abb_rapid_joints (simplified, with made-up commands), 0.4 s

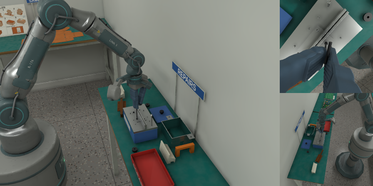R joints -17 29 107 0 44 -108, 532 154 168, 0 0 -100, -82 -57 0, 3. Torso joints 195. Base. Camera 438 -901 898, 9 84 -53, 99 -13 -3
MoveAbsJ [-17.0,28.8,106.6,0.1,44.2,-108.2], v10, fine, tool0;
g_MoveTo 2.7;
Set_torso [195.0];
Set_base [0.0,0.0,0.0];

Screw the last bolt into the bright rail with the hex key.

MoveAbsJ [-16.9,29.0,106.4,0.2,44.1,-137.0], v10, fine, tool0;
g_MoveTo 0.2;
